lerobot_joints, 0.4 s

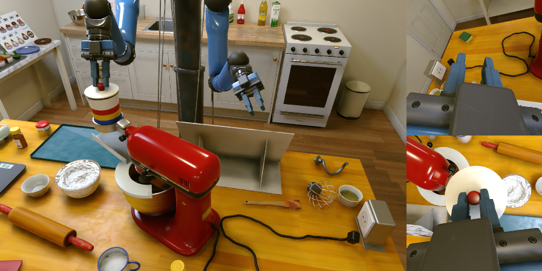R joints -22 54 87 0 -108 0, 696 37 449, 51 21 -84, 38 -93 0, 20. L joints 32 6 130 0 -66 -35, 533 493 360, 80 49 -34, 26 -80 -54, 27. Torso joints 838. Base. Camera 1335 587 837, -76 -26 -60, -33 94 1
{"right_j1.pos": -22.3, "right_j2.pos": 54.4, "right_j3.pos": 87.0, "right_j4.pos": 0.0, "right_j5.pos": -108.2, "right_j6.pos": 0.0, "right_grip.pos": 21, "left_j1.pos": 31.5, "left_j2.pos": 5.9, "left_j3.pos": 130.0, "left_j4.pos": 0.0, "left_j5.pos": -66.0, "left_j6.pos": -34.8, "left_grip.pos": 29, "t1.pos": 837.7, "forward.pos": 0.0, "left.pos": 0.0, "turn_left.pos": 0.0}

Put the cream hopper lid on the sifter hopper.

{"right_j1.pos": -22.3, "right_j2.pos": 53.8, "right_j3.pos": 87.1, "right_j4.pos": 0.1, "right_j5.pos": -107.6, "right_j6.pos": 0.0, "right_grip.pos": 0, "left_j1.pos": 31.5, "left_j2.pos": 6.0, "left_j3.pos": 130.0, "left_j4.pos": 0.0, "left_j5.pos": -66.1, "left_j6.pos": -34.8, "left_grip.pos": 29, "t1.pos": 837.7, "forward.pos": 0.0, "left.pos": 0.1, "turn_left.pos": 0.0}
